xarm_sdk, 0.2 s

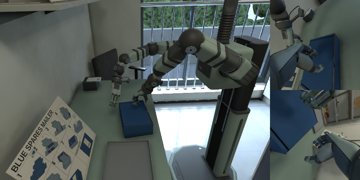R 644 -60 116, 38 2 -93, -6 100 0, 50, tips 13 8 105, 18 71 105, 4 71 105, -10 71 102. L 482 0 124, -6 5 -100, -76 65 8, 37, tips 12 -14 105, 17 -63 105, 3 -65 106, -10 -65 102. Base. Camera 621 853 693, -10 -87 -48, -99 13 -2
right.set_servo_cartesian([643.8, -60.3, 116.1, -180.0, 22.1, -176.8])
right.set_gripper_position(528)
right.move_thumb(12.5, 7.9, 104.5)
right.move_index(17.6, 70.5, 105.3)
right.move_middle(3.7, 70.7, 105.3)
right.move_ring(-10.3, 71.3, 102.3)
left.set_servo_cartesian([481.6, -0.2, 124.0, 175.6, -0.1, -130.6])
left.set_gripper_position(393)
left.move_thumb(12.4, -13.9, 104.7)
left.move_index(17.4, -62.8, 105.4)
left.move_middle(3.3, -64.7, 105.6)
left.move_ring(-10.4, -64.8, 101.9)
base.move(0.0, 0.0, 0.0)

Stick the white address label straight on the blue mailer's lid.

right.set_servo_cartesian([647.4, -80.5, 149.2, -179.9, 22.0, -176.8])
right.set_gripper_position(530)
right.move_thumb(12.7, 8.0, 104.6)
right.move_index(17.5, 70.3, 105.3)
right.move_middle(3.8, 70.5, 105.3)
right.move_ring(-10.6, 71.0, 102.4)
left.set_servo_cartesian([505.5, 29.1, 128.3, 177.0, -0.6, -142.1])
left.set_gripper_position(346)
left.move_thumb(12.4, -16.9, 104.7)
left.move_index(17.5, -60.2, 105.4)
left.move_middle(3.3, -60.7, 105.6)
left.move_ring(-10.4, -60.8, 101.9)
base.move(0.0, -0.1, 0.0)
